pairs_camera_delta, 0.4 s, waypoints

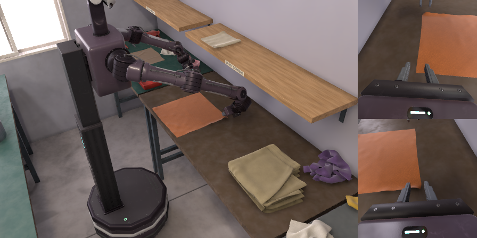R 273 -35 1919, -25 20 95, 89 -33 31, 36. L 123 -212 2169, 46 88 -11, -86 41 -31, 38. Base. Camera 1176, -7 -80 -59

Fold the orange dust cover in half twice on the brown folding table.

R: position x=-3 y=-6 z=+2 rotation rx=+1.1 ry=-0.1 rz=+0.0 grip=+1 | L: position x=+0 y=+0 z=+0 grip=-1 | base forward=+0 left=+0 turn_left=+0.0
